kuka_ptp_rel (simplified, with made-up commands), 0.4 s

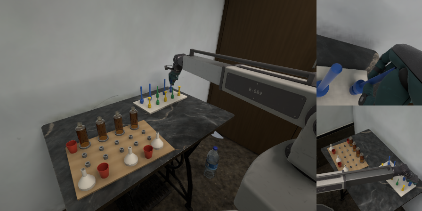R joints 7 87 309 -4 -55 12, 929 -98 70, -7 5 -100, 96 -28 -8, 0, tips 18 37 104, 19 57 103, 7 32 70, -8 29 64, -17 31 56. Torso joints 561. Base. Camera -5 488 499, 78 -40 -48, -45 -89 1

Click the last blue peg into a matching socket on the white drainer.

PTP_REL {A1 -0.08, A2 -0.69, A3 -2.6, A4 -0.45, A5 1.63, A6 0.28}
GRIP(0.2)
